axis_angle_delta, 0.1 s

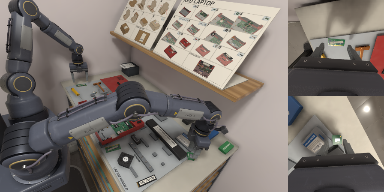R 627 -424 43, 0 -1 -100, -56 -83 0, 47. L 388 408 52, 0 0 -100, 98 -21 0, 77. Base. Camera 134 -632 620, 53 64 -55, 81 -58 10

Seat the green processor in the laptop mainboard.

right position: -0.3 -1.1 -0.9; rotation: 0.15 -0.10 -0.98 2.5; gripper: 0.7
left position: 0.0 0.0 0.0
base: 0.0 0.0 0.0
